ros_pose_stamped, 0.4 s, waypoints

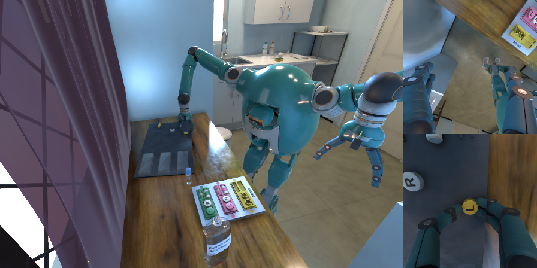R 269 -451 25, 1 0 -100, -79 61 -1, 24, tips 0 -22 146, 12 19 147, -12 19 147. L 340 398 303, 0 0 -100, 0 -100 0, 126, tips 0 75 145, 12 -74 147, -12 -74 147. Base. Camera 935 433 689, -57 -63 -53, -73 68 -2
right_pose: {position: {x: 0.2691, y: -0.4513, z: 0.0252}, orientation: {x: -0.440, y: 0.898, z: -0.003, w: 0.002}}
right_gripper: {position: 0.0244}
right_thumb: {thumb_x: 0.0000, thumb_y: -0.0223, thumb_z: 0.1463}
right_index: {index_x: 0.0115, index_y: 0.0193, index_z: 0.1470}
right_middle: {middle_x: -0.0115, middle_y: 0.0193, middle_z: 0.1469}
left_pose: {position: {x: 0.3405, y: 0.3980, z: 0.3026}, orientation: {x: 1.000, y: 0.000, z: 0.000, w: 0.000}}
left_gripper: {position: 0.1261}
left_thumb: {thumb_x: 0.0000, thumb_y: 0.0751, thumb_z: 0.1454}
left_index: {index_x: 0.0115, index_y: -0.0741, index_z: 0.1465}
left_middle: {middle_x: -0.0115, middle_y: -0.0741, middle_z: 0.1465}
base: {forward: 0.0000, left: 0.0000, turn_left: 0.000}

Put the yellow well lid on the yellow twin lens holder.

right_pose: {position: {x: 0.2682, y: -0.4501, z: 0.0227}, orientation: {x: -0.440, y: 0.898, z: 0.000, w: 0.000}}
right_gripper: {position: 0.0074}
right_thumb: {thumb_x: 0.0000, thumb_y: -0.0095, thumb_z: 0.1417}
right_index: {index_x: 0.0115, index_y: 0.0113, index_z: 0.1445}
right_middle: {middle_x: -0.0115, middle_y: 0.0126, middle_z: 0.1445}
left_pose: {position: {x: 0.3399, y: 0.3968, z: 0.3035}, orientation: {x: 1.000, y: 0.000, z: 0.000, w: 0.000}}
base: {forward: 0.0002, left: 0.0005, turn_left: 0.000}
